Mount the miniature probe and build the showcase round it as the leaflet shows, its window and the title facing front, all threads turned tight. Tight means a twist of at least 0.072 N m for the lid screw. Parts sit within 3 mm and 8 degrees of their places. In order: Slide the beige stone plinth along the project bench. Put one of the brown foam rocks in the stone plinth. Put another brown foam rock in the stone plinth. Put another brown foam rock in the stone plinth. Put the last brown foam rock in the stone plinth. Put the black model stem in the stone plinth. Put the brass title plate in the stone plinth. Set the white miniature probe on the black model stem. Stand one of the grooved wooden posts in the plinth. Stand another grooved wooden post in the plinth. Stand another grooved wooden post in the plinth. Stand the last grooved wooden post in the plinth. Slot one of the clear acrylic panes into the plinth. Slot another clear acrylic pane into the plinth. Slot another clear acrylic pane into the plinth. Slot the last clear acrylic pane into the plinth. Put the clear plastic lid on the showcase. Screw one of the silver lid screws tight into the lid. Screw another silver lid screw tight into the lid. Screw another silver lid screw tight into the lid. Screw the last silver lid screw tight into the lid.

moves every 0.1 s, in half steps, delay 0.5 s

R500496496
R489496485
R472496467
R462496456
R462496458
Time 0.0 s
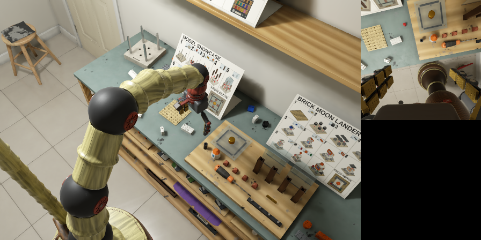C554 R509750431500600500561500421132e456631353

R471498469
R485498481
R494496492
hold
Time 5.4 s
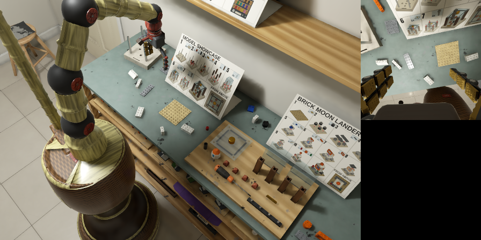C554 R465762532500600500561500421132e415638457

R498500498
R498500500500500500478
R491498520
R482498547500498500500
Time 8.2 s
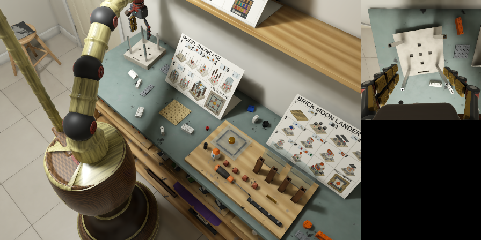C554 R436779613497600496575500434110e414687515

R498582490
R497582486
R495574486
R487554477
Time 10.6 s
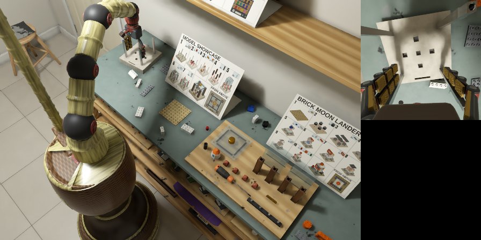C554 R429796600497600496575500434109e411679509

R579462398500500498460
R575470393498500498460
R573478389498502500464
R573484389
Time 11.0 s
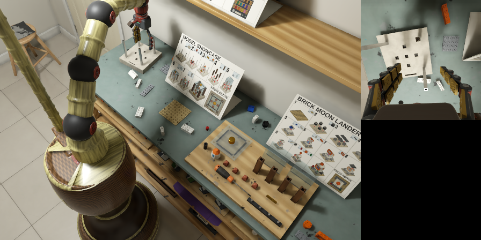C554 R446780591496600497575501434089e418669500

R571486387
R569488385500500498500
R568492383
R568494383
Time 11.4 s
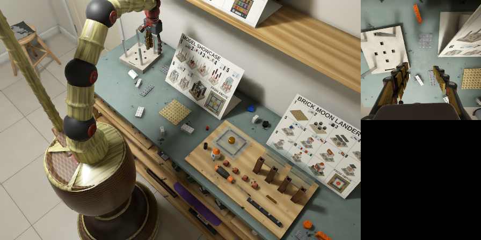C554 R462774570497600498574501433053e422659485

R568498383498500498500
R568500383
R566502383498502498500
R566504383
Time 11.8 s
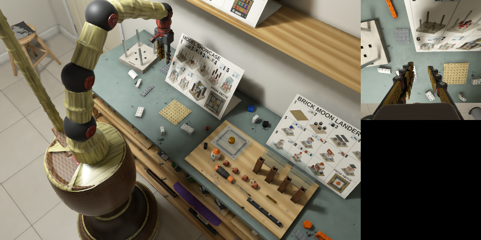C554 R476772546497600499574501433035e426652471

R564506381
R564506381500500498500
R564508381
R564510381
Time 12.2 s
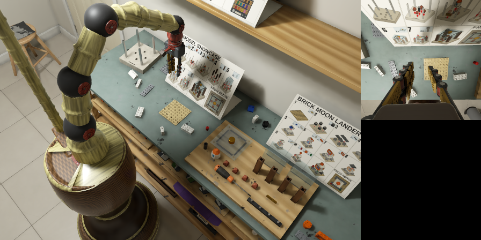C554 R490772522497600499574501433035e429648459

R562514383498502498500
R564514383
R564514383
R564516383
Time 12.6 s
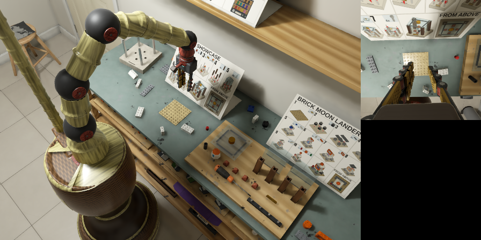C554 R503774498498600500574501432035e432646449

R562520383498500498500
R562522383
R562524383498502496500
R561526385
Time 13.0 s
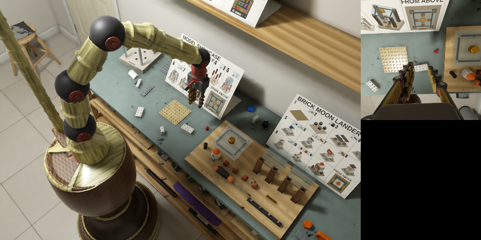C554 R516777474498600500573501432035e438647441

R559530387
R559534389500500498500
R559544395
R555550404
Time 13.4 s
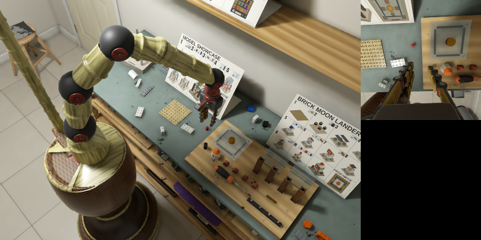C554 R529782450498600500573501431035e447651432

R539552432
R524548461
R511534484
R502518496
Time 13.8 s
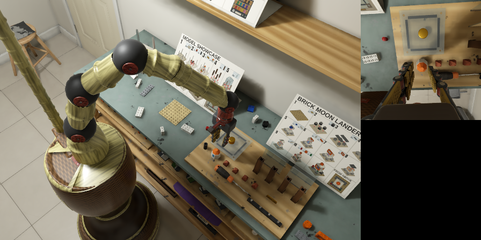C554 R542790427499600501572502431035e458657423

R498506500
hold
hold
hold
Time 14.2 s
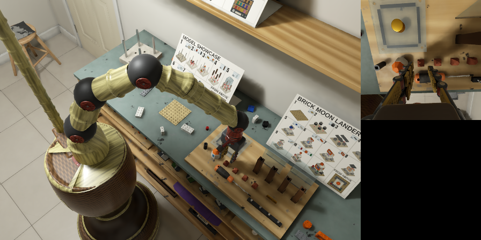C554 R548800416499600501572502431035e466665419

hold
R498496502
R496496504
R496496506
hold
